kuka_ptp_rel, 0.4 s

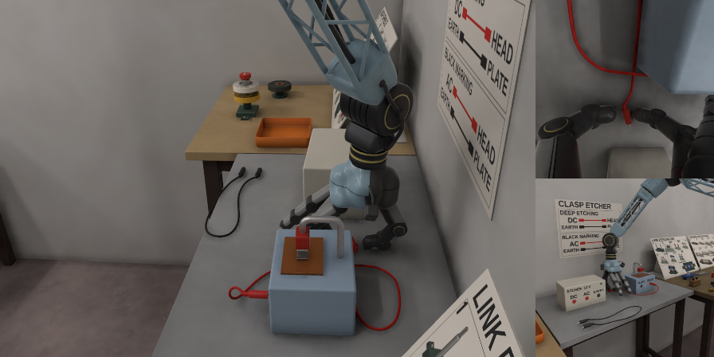R joints 15 62 29 92 -33 38 -137, 757 83 5, -6 9 -99, -96 26 8, 24, tips 0 -24 157, 30 125 156, 0 22 160, -30 125 156. Torso joints 580. Camera 502 -650 547, 13 88 -46, 99 -17 -5

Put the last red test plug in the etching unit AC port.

PTP_REL {A1 0.03, A2 0.07, A3 -0.03, A4 -0.02, A5 -0.03, A6 -0.04, A7 -0.04}
GRIP(13.8)
SET_thumb({thumb_x 0.0, thumb_y 4.8, thumb_z 0.0})
SET_middle({middle_x 0.0, middle_y -6.5, middle_z 0.0})
